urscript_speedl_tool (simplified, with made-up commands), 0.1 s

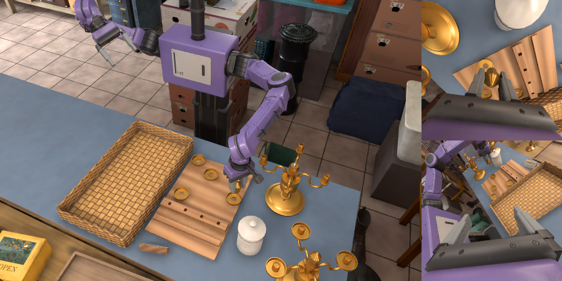R -334 668 1100, 61 66 -45, -73 24 -64, 94. L 99 943 688, 0 100 0, -88 0 -47, 33. Base. Camera 1101, 0 72 70, 100 -1 0

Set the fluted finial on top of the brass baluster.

right: speedl(in_tool([0.000, 0.000, 0.000, 0.00, 0.00, 0.00]), a=5)
right: rq_move(0)
left: speedl(in_tool([0.020, -0.094, -0.077, 0.00, 0.00, -0.68]), a=5)
left: rq_move(193)
set_base([0.000, 0.000, 0.00])
